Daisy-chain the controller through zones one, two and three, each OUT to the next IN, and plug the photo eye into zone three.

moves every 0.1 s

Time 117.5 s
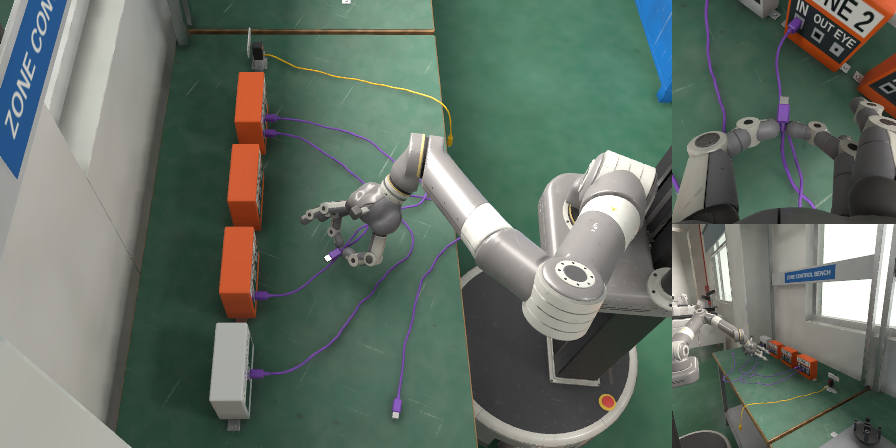C560 R504817420443577472446490583008t500482659i530594676m500513660r470594677e587738355

R483500528500519501500
R483500528500519501500
R483500527500519500500
R483500527501520500500
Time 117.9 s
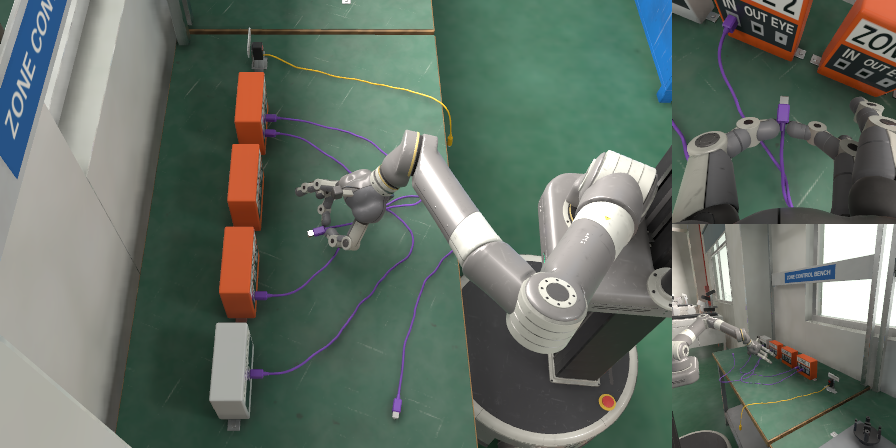C560 R496817433438577489472491596008t500482659i530594676m500513660r470594677e583748353

R482500527501520500500e492530498
R481500527500518500500e489529500
R475504523500515501500e487525504
R467507517500512501500e484523509
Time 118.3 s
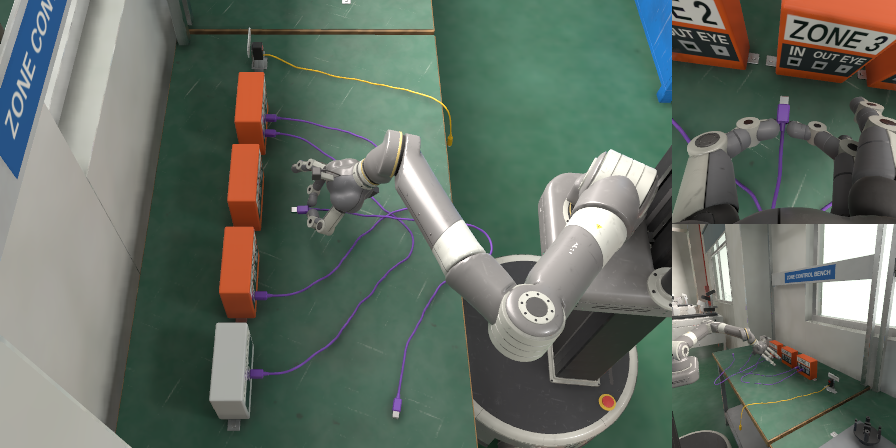C560 R486817445437577506499491600008t500482659i530594676m500513660r470594677e578759354

R467508509501507500500
R471508503
R483505500
R494502499
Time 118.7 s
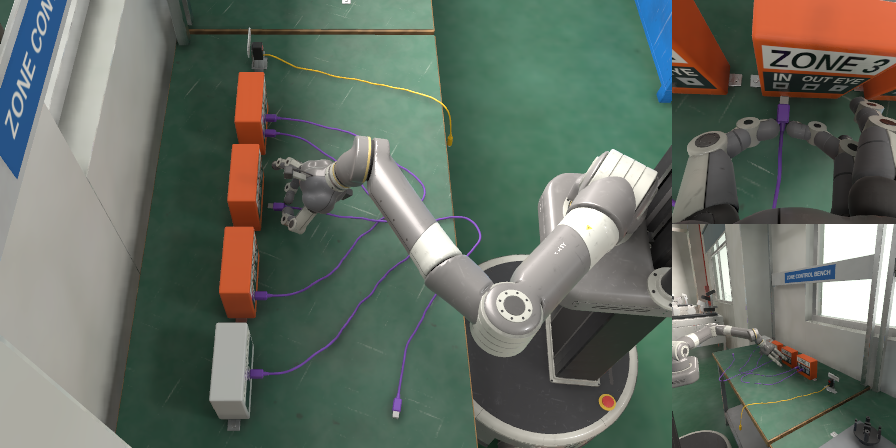C560 R475820448438578511505491599008t500482659i530594676m500513660r470594677e572765358

R500500499500500501500m500475484
Rt500515490i500497501m500480488r500498501
Rt500511493i500495502m500485492r500495502
Rt500509494i500508496m500488494r500508496
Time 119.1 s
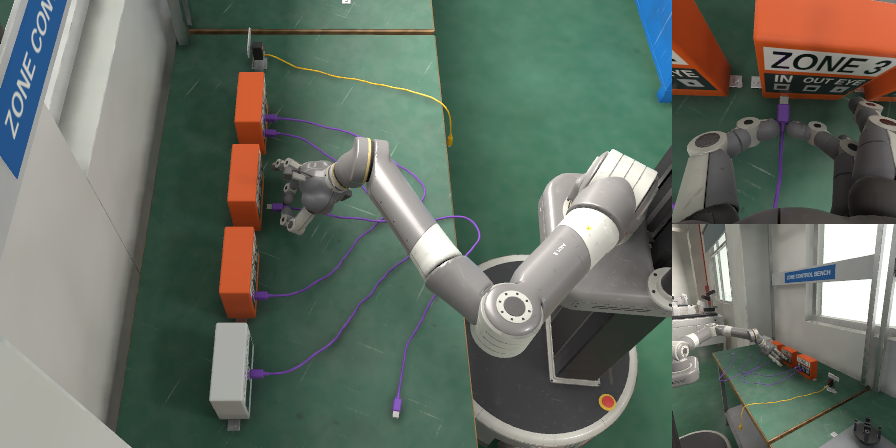C560 R474820447437577511505491599008t500482659i530593677m500513660r470593677e573765358

R500500500i500516491r500516491
Ri500516491m500487493
Ri500516490r500516490
Ri500514490r500515489
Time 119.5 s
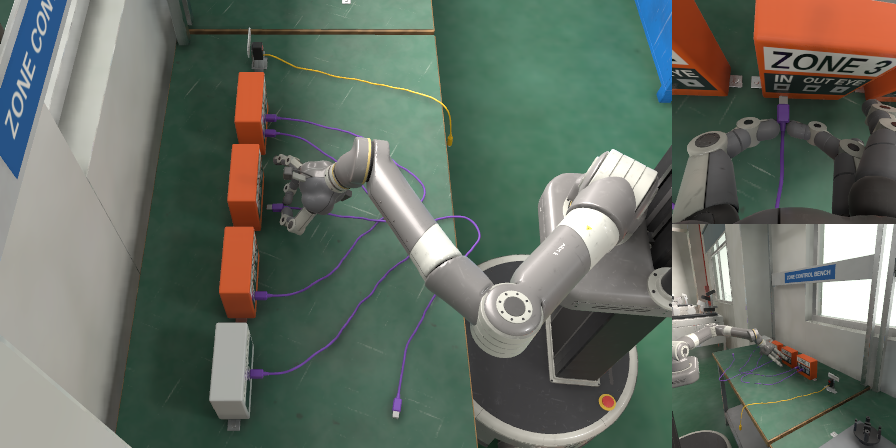C560 R474820447437577511505491599008t500482658i530608668m500514661r470608669e573765358

Ri500511492r500513491
Ri500508494r500509493
Rr500505496
hold
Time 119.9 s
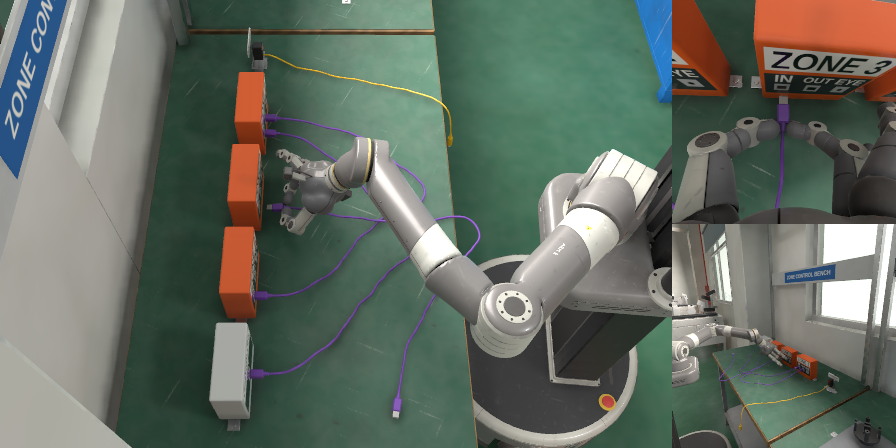C560 R474820447437577511505491599008t500482658i530621660m500514661r470622659e573765358

hold
R498501500498499502500
R497501500497498503500
R496501501497498503500
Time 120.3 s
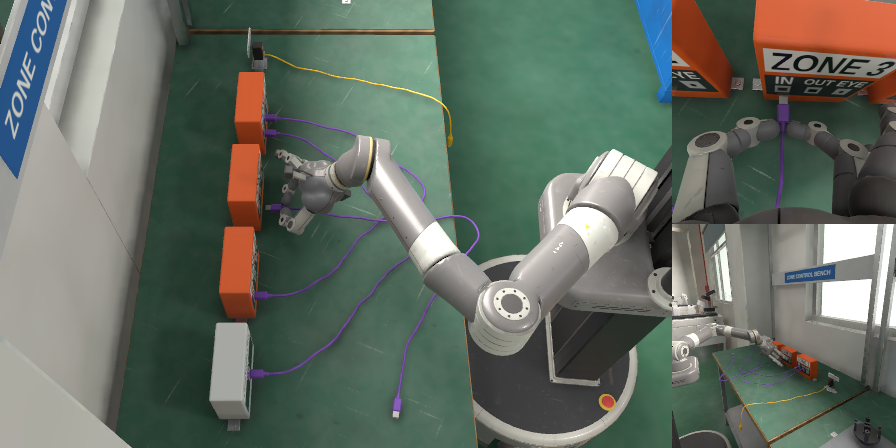C560 R473821447435576507504493600008t500482658i530621659m500514661r470622658e572765359

R495501500497499504500
R494502500498499503500
R494501500
R494500500499500500500
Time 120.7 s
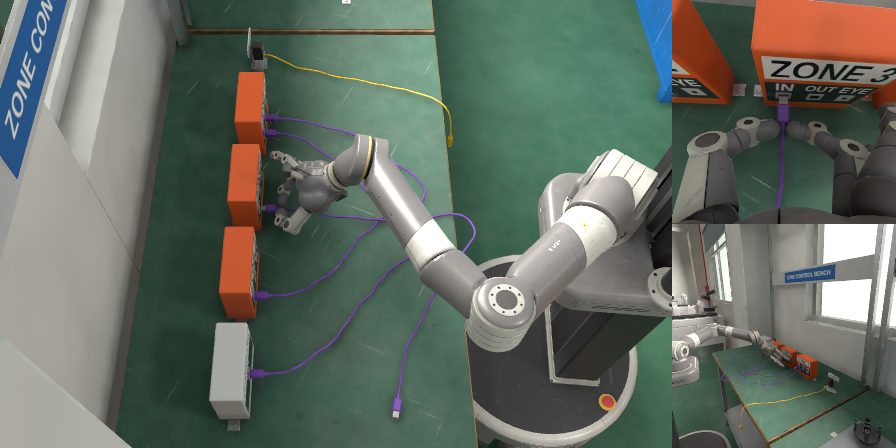C560 R471821447433574505503496600008t500482658i530621659m500514661r470622658e570765360

R494500500
hold
hold
R495500499i500504497r500503498
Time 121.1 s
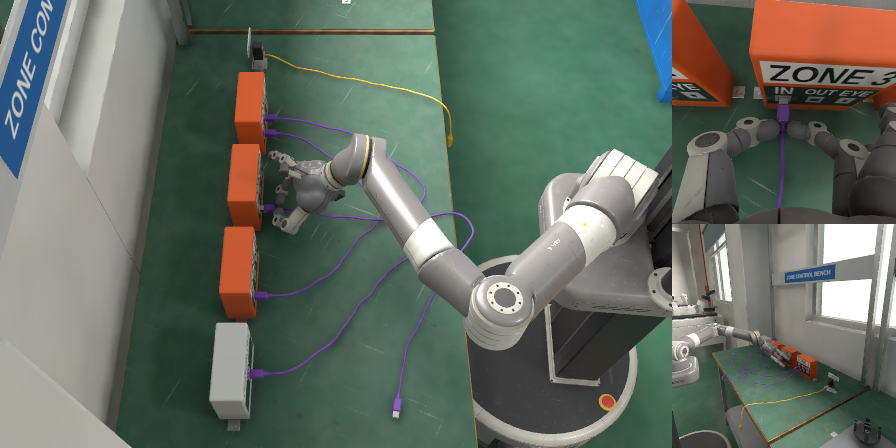C560 R470821447433574504503497600008t500482658i530621659m500514661r470623658e569765361

R491501499e498506501
R489502499r500503498
R489502499i500503498
R488501499
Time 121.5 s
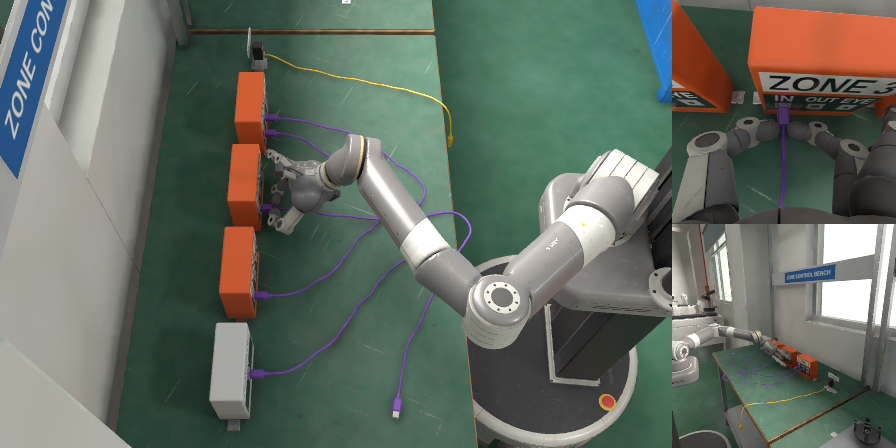C560 R467822447433574505503497600009t500482658i530625656m500514660r470627655e568766362

R487502498
R490502498
hold
hold
R494501499
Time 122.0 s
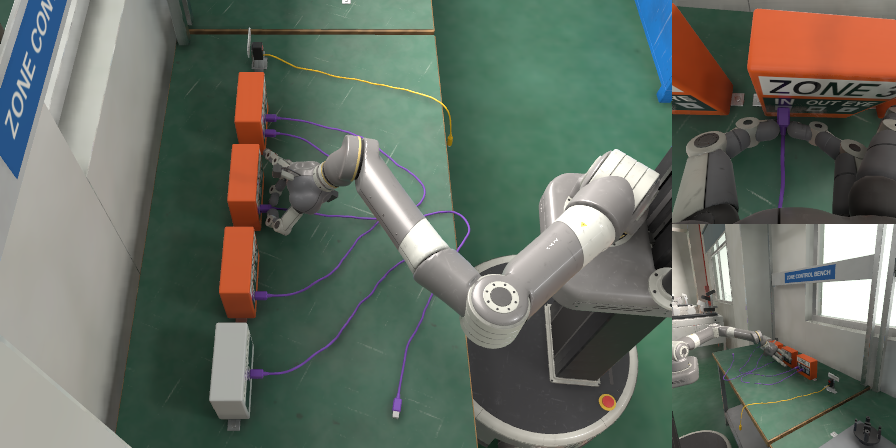C560 R466822447433574505503497600009t500482657i530627655m500514659r470626655e568767362

R497501500
R500500500
R502500500
R502500500
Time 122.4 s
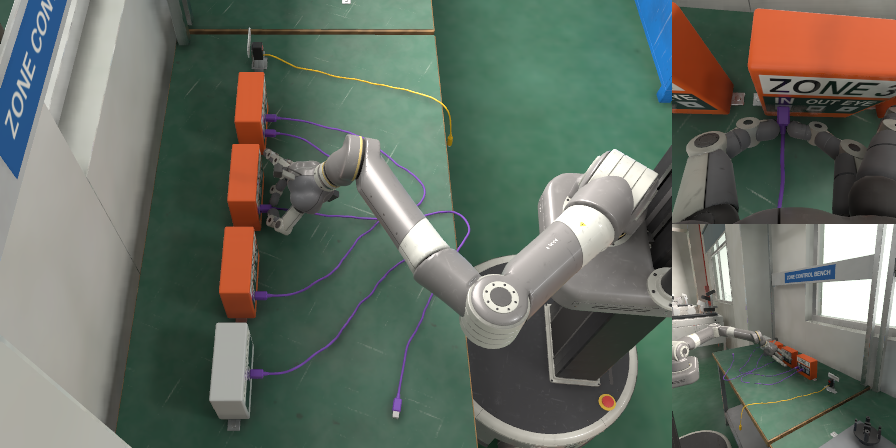C560 R466822447432574504503497600009t500482658i530627655m500514660r470626655e568766362

hold
hold
hold
Rt500508496m500488494
Rt500504498m500494497
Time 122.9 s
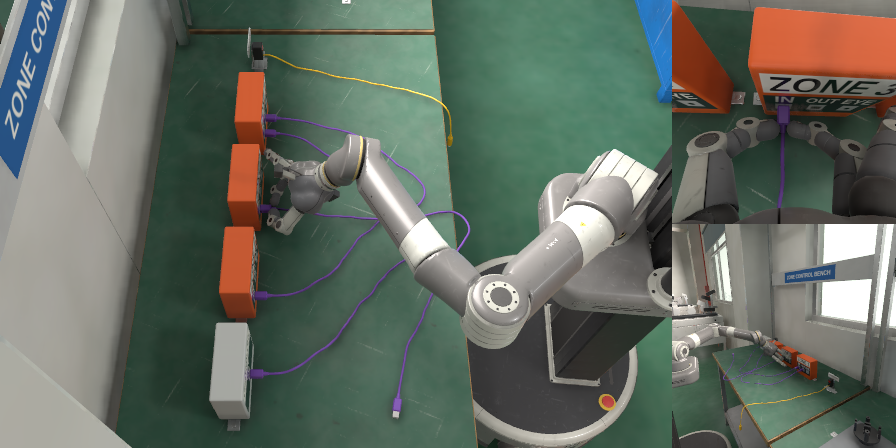C560 R467822447433574504503497600009t500482658i530627655m500514661r470626655e568766362

Rt500499500m500501500
Rt500498500m500502500
Rt500496500m500503500
Rt500495500m500504500
Rt500495500i500499501m500506500
Rt500497500r500499501
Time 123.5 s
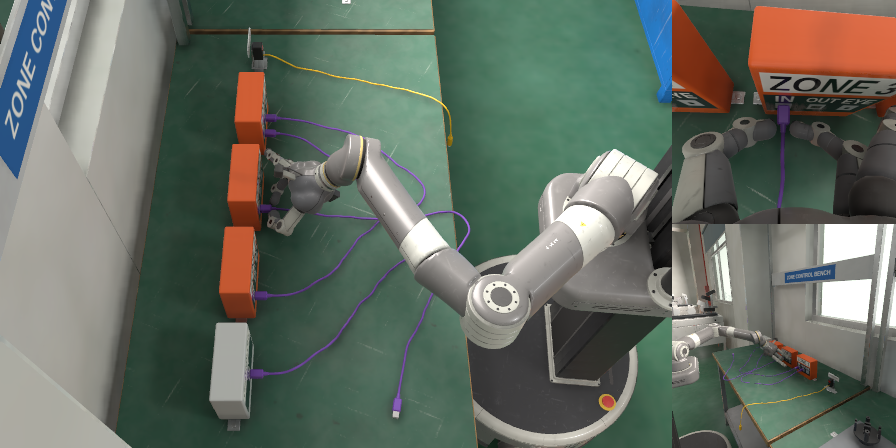C560 R467822447433574504503497600016t500478658i530627655m500517661r470626655e568766362

hold
Ri500499501
Rr500499501
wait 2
R506489500
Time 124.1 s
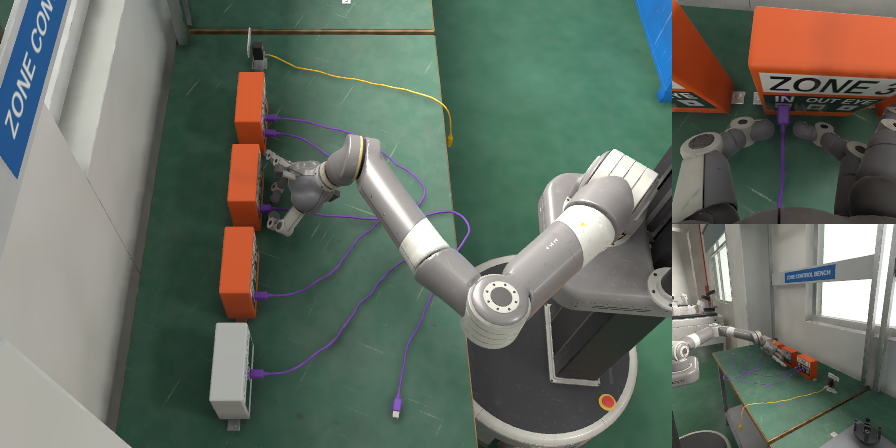C560 R467822447433574504503497600022t500476658i530625657m500521661r470625657e568766362

R513478500e507485495
R520470496500499500500e511480493
R523468491500496499500e515475490
R526474480500492499500
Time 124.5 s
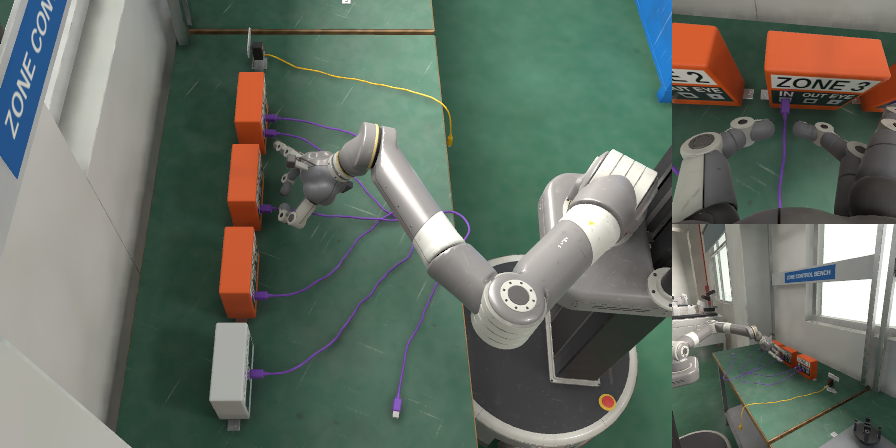C560 R475810445433574503500497600022t500476658i530625657m500521661r470625657e573757359

R528483469500488499500
R527492460501484499500
R526498456501482499500
R525501454501482499500e528481488
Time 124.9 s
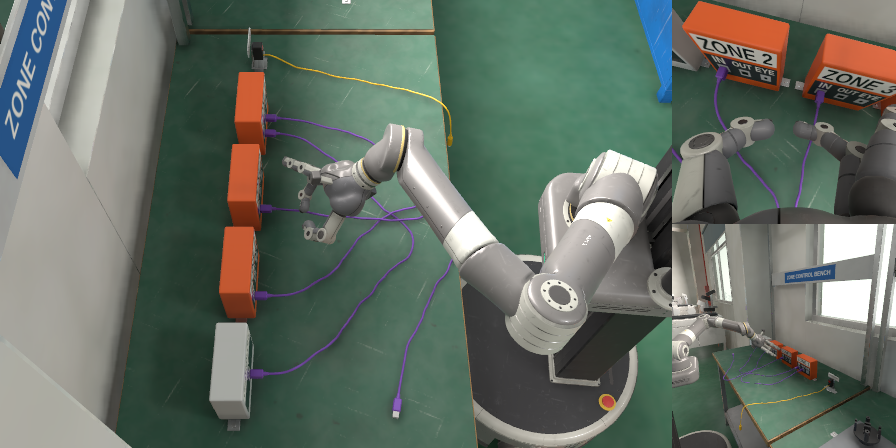C560 R487805428434574489479495598022t500476658i530625657m500521661r470625657e585746353

R525501454501482499500e527483490
R525501454501481499500e527481492
R525502454501481499500e527480495
R525502454501481499500e528481495
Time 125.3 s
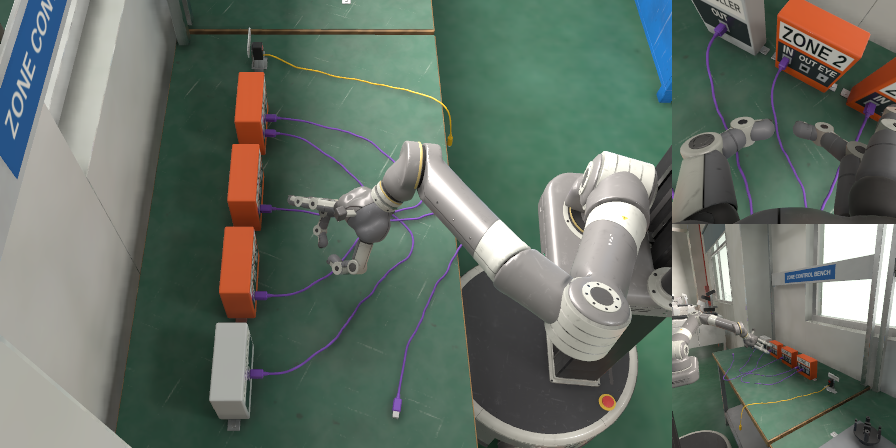C560 R498806408439575473453493588022t500476658i530625657m500521661r470625657e598739348

R525501454501481499500e527483496
R526501454500482499500e527484497
R526501454501482499500e528485498
R525501453501481499500e527485499
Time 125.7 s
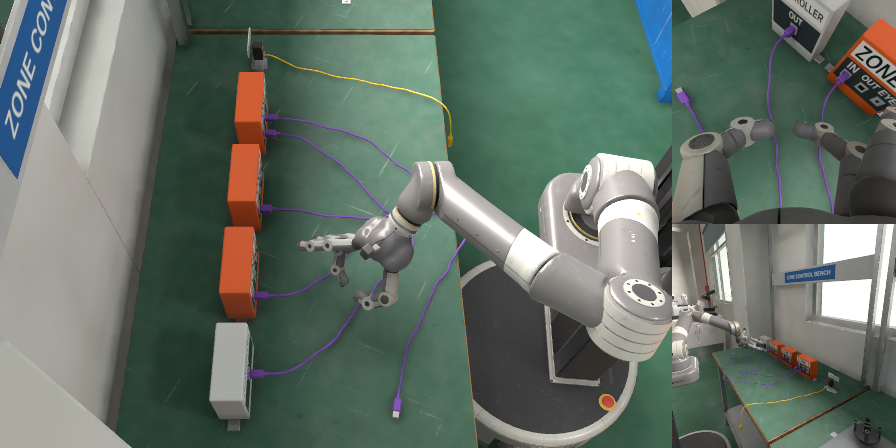C560 R509806390448576461433492574022t500476658i530625657m500521661r470625657e612733345

R525501454501481499500e526487500
R525501455501482500500e527488500
R525502455501482500500e525489500
R525503455500482500500e521492501
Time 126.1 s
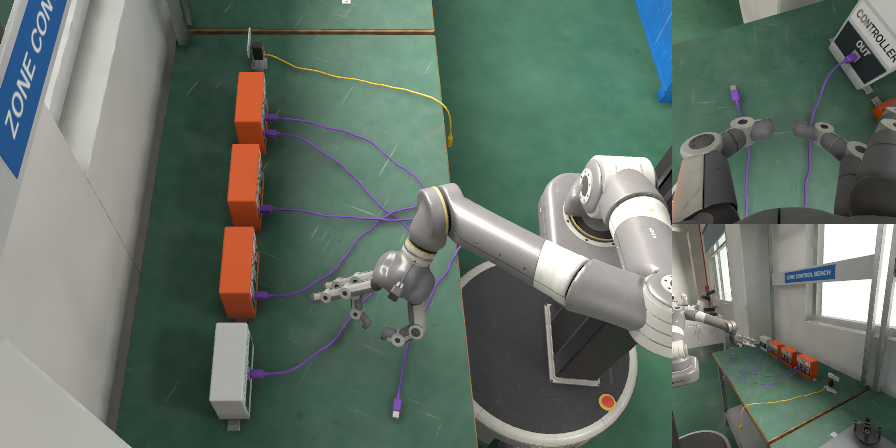C560 R522807367462577448414490549022t500476658i530625657m500521661r470625657e624728345

R523507457500483500500
R520517463500485500500
R516527472500488500500
R510530482500492500500
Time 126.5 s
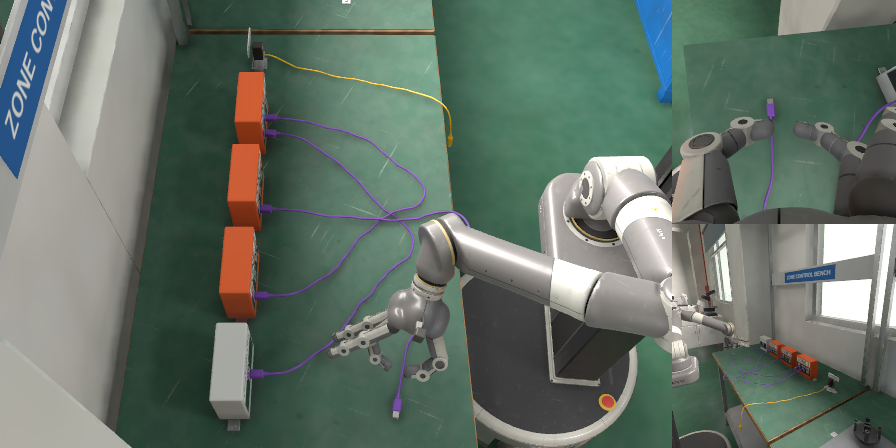C560 R531814350474577442405490528022t500476658i530625657m500521661r470625657e630729344

R506527490500496500500e496515493
R503516496
hold
hold
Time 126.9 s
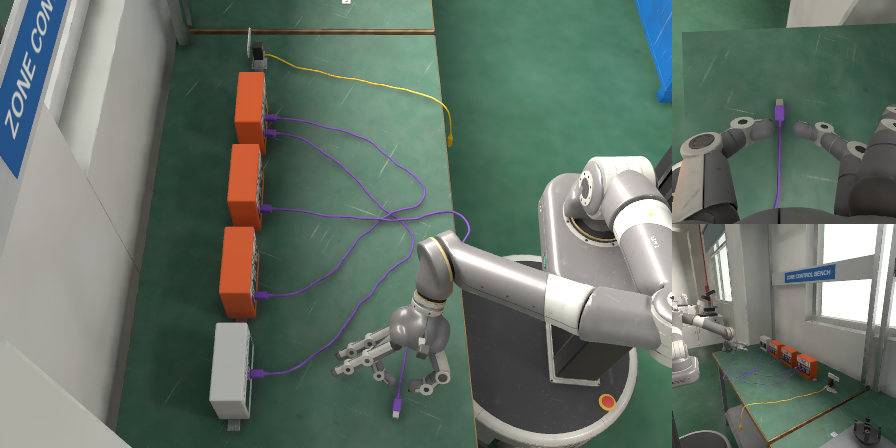C560 R533822347476577441404490525022t500476658i530625657m500521661r470625657e629733342

hold
R498511495
R497522490
R497524492
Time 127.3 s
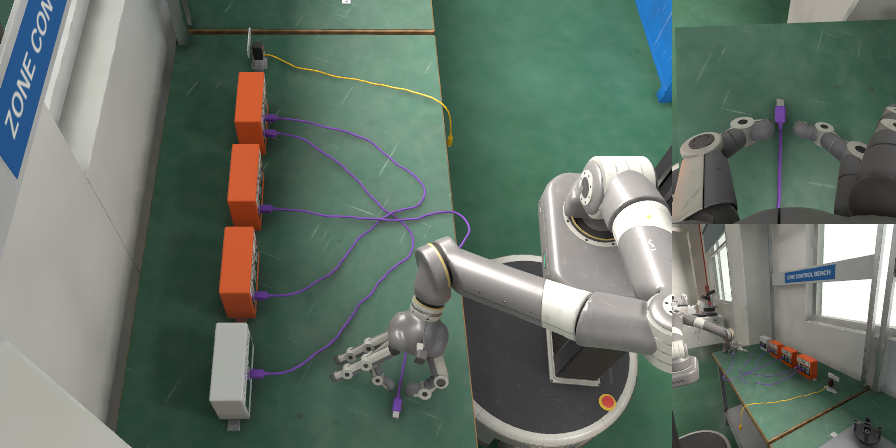C560 R532825346477577441404490525022t500476658i530625657m500521661r470625657e628736340

R499519496
R500510499500500500500e499511496
Re501507497
hold
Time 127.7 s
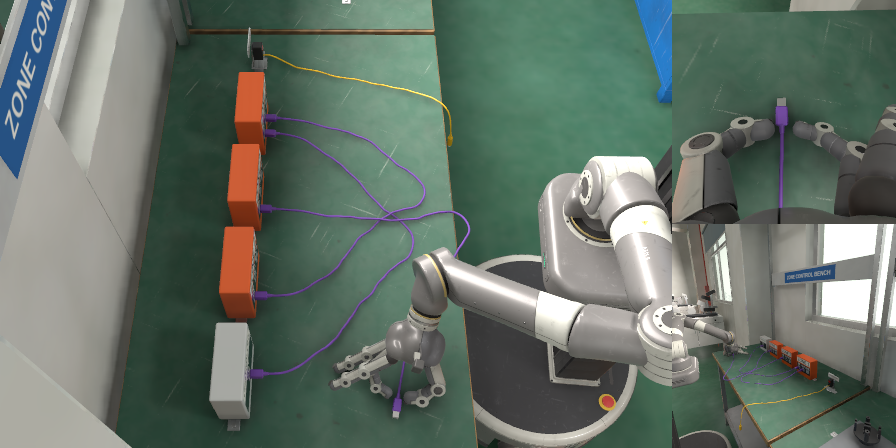C560 R532832344477577441404490525022t500476658i530625657m500521661r470625657e627741339

R500500501
Rt500504500m500495499
Rt500505500
Rt500505500m500494500
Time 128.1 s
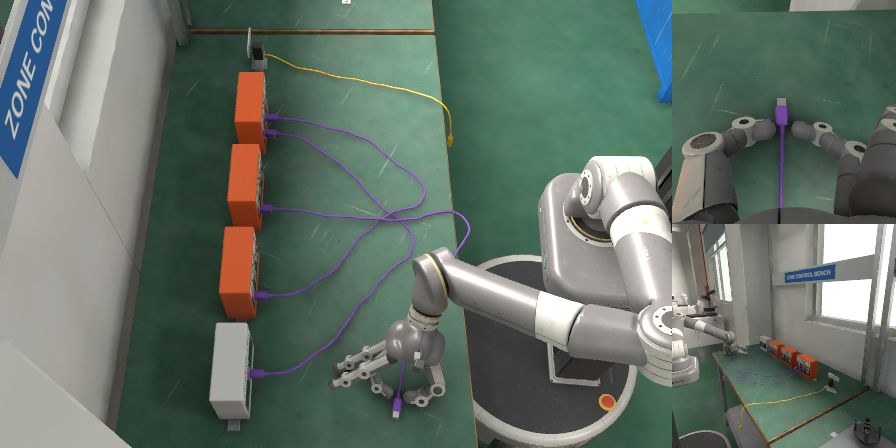C560 R532832344477577441404490525017t500478658i530625657m500518660r470625657e627741339

Rt500504500m500495500
Rt500503500m500495500
Rt500503500m500495500
Rt500500499m500499499
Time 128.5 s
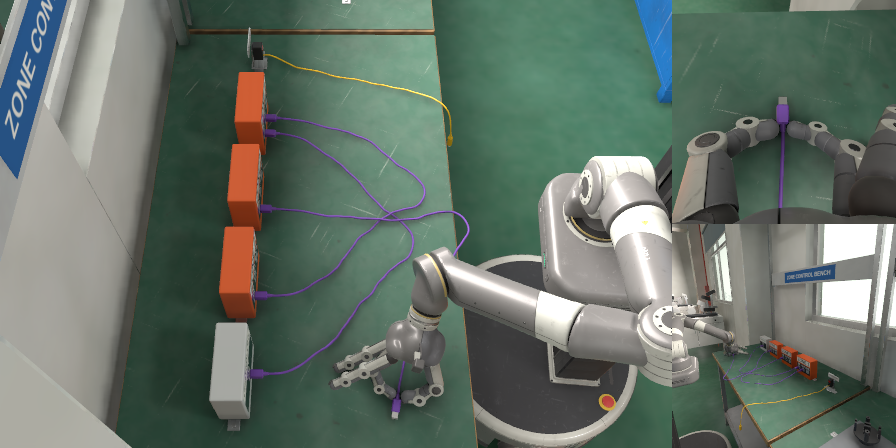C560 R532832344477577441404490525009t500482658i530625657m500514661r470625657e627741339

Rt500501498i500497502m500496497r500498502
Rt500502497i500493506m500494496r500493506
Rt500503498i500492506r500491508
Rt500505498i500492506m500493497r500491507
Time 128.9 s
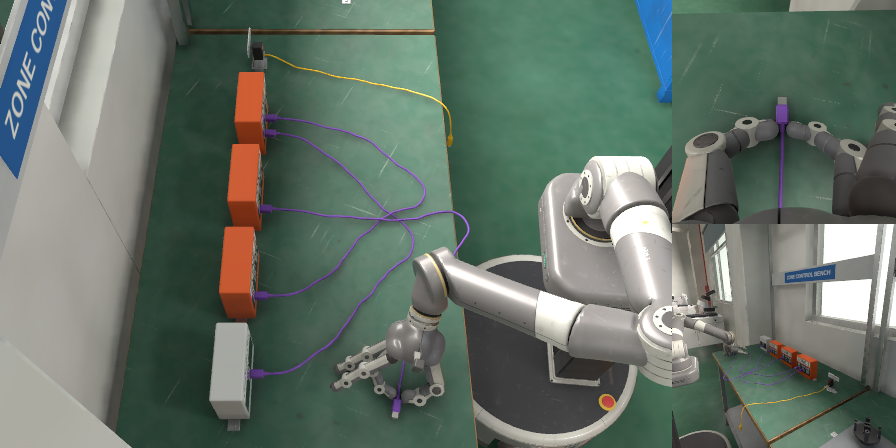C560 R532832344476577441404490525009t500481657i530619661m500513660r470622660e627741339

Rt500506498i500492506m500492497r500492506
Rt500506497i500492505m500491496r500492506
R500499500t500507497i500492505m500490495r500492506
R498489500t500508496i500492505m500489494
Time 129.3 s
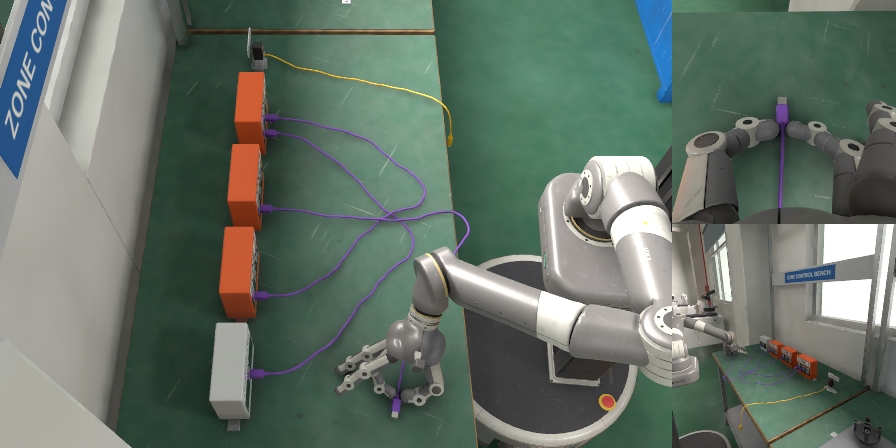C560 R532831344476577441404489525009t500481658i530609668m500513660r470618663e628741339

R494478501500501499500i500497502m500488494r500493505
R488470508500504499500t500509496m500487493r500496503
R484469515500509499500t500509495m500486492r500496502
R482478521500513500500i500499501m500485492r500496502
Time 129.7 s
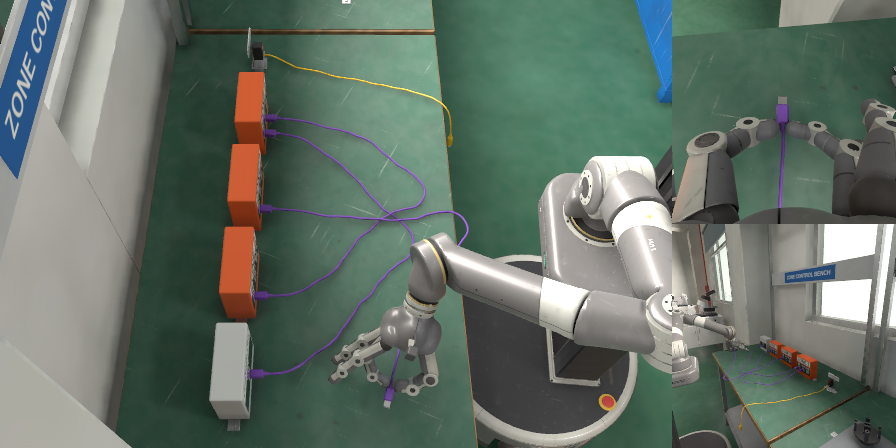C560 R528821347474578443405490529008t500482658i530606670m500513660r470611668e628734341

R481490524500516500500t500510494i500498501m500485491e499511495
R481497527500518500500m500484491r500496502
R482500527500518500500t500511493i500499500m500483490r500498501
R482500528500518501500i500501500
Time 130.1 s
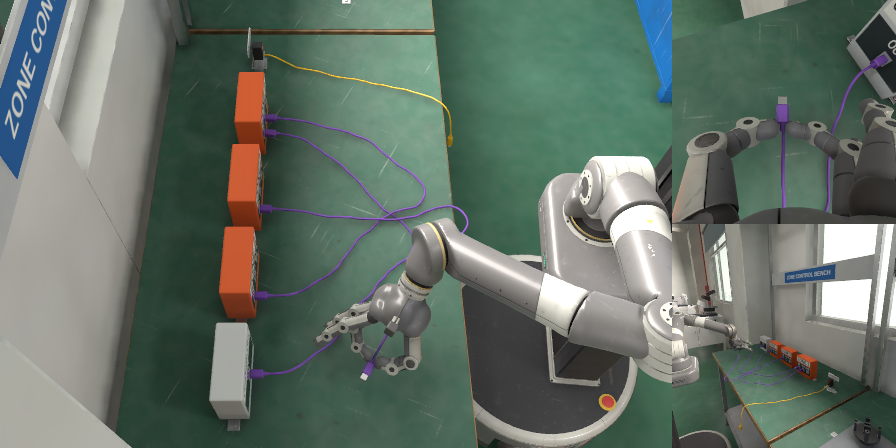C560 R518817359459578452417490555008t500482658i530604671m500513661r470606671e626740339

R482500527500518501500t500512493m500482489
R482500527500517501500m500481489r500499501
R482499527500517500500e494521494
R483499527500518500500t500513492i500498501m500480488r500498501e494522495
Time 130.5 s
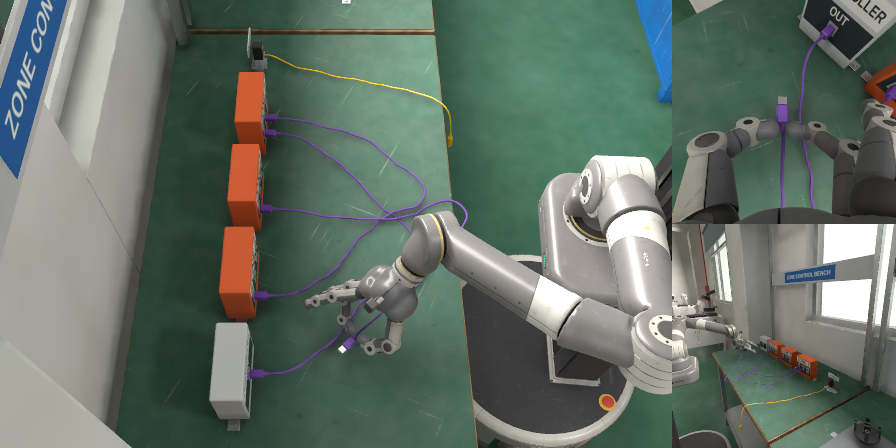C560 R510817372448578465435491575008t500482659i530605671m500513661r470605671e623748337

R482500527500518501500
R482500527500518501500t500514491m500479486r500498501
R482500527501518500500i500498501m500478486r500498501
R482499527501518500500
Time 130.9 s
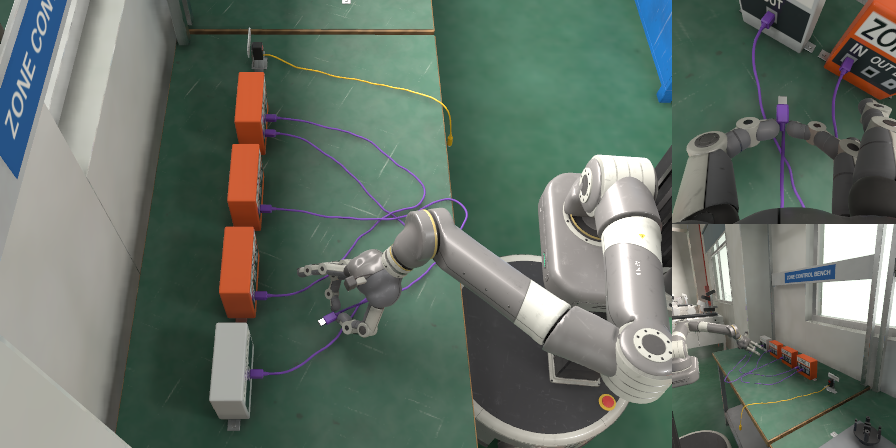C560 R501817384440578480458490590008t500482659i530603672m500513661r470603672e619755336

R483499527500518501500t500515490i500497501m500477485r500497501
R482499527500518501500
R482500527500518500500t500516490i500497501m500476484r500497502e485521501
R481501526500517500500t500517489i500498501m500475483e485520501
